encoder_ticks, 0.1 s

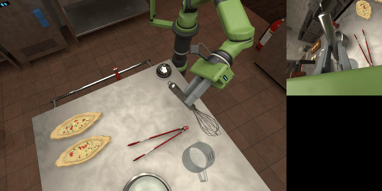R joints -21 44 50 -78 60 -83, 676 86 1210, 81 -43 -41, -59 -57 -57, 19. Camera 899 68 1628, -44 -21 -87, -32 94 -6
1809,2551,2615,1159,2730,1109,19

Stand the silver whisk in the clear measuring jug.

1809,2577,2577,1113,2659,1083,0
